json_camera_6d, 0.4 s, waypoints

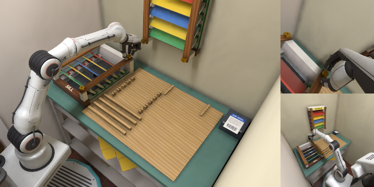R -74 -246 1469, 2 65 76, 47 -68 57, 37, tips 21 37 177, 34 96 178, 9 95 178, -14 57 93, -31 55 85. Base. Camera 1034, 2 -70 -72
{"arm": {"position": [-0.074, -0.246, 1.469], "rotation": [-0.883, -0.345, 0.318, 0.469, -0.677, 0.568], "gripper": 0.037, "thumb": [0.021, 0.037, 0.177], "index": [0.034, 0.096, 0.178], "middle": [0.009, 0.095, 0.178], "ring": [-0.014, 0.057, 0.093], "little": [-0.031, 0.055, 0.085]}, "base": [0.000, 0.000, 0.000]}

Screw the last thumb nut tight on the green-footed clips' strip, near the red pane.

{"arm": {"position": [-0.073, -0.246, 1.469], "rotation": [-0.882, -0.347, 0.318, 0.470, -0.676, 0.567], "gripper": 0.022, "thumb": [0.022, 0.052, 0.173], "index": [0.033, 0.089, 0.176], "middle": [0.009, 0.089, 0.175], "ring": [-0.014, 0.057, 0.091], "little": [-0.030, 0.056, 0.082]}, "base": [0.000, 0.000, 0.000]}
